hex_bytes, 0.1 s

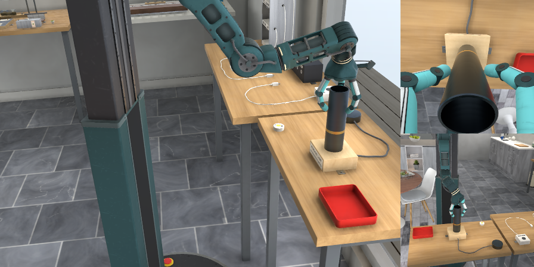R 390 582 1225, 0 100 -1, -37 -1 -93, 59, tips 0 -38 152, 33 19 152, -33 19 152. Base. Camera 1579, -2 47 88, 100 5 0

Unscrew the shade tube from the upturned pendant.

7FB8028017FC800AA496C8007F27FE8008008007F280880E800800800
